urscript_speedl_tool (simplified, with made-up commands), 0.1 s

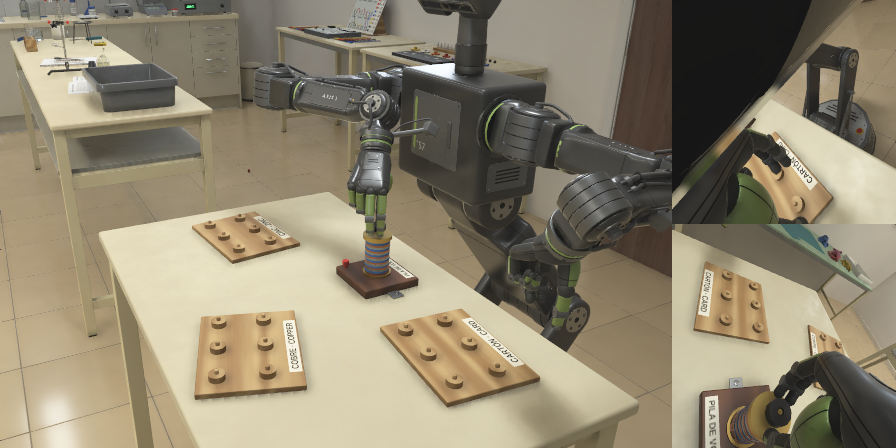R 81 486 1144, -1 100 0, -19 0 -98, 32, tips 16 24 124, 24 71 125, 6 71 125, -9 40 58, -22 41 53. L 301 468 806, 0 100 0, 13 0 -99, 55, tips 15 -12 124, 24 -81 125, 7 -82 126, -9 -40 66, -21 -39 59. Base. Camera 605, 0 39 92, 100 0 0

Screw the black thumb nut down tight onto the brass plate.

right: speedl(in_tool([0.000, 0.000, 0.000, 0.00, 0.01, -1.65]), a=5)
right: rq_move(163)
right: set_thumb([0.000, 0.000, 0.000])
right: set_index([0.000, 0.000, 0.000])
right: set_middle([0.000, 0.000, 0.000])
right: set_ring([-0.005, -0.001, 0.017])
right: set_little([0.000, 0.000, 0.000])
left: speedl(in_tool([0.004, 0.007, 0.004, 0.00, 0.00, 0.00]), a=5)
left: rq_move(108)
left: set_thumb([0.000, 0.000, 0.000])
left: set_index([0.000, 0.000, 0.000])
left: set_middle([0.000, 0.000, 0.000])
left: set_ring([0.000, 0.000, 0.000])
left: set_little([0.000, 0.000, 0.000])
set_base([0.000, 0.000, 0.00])
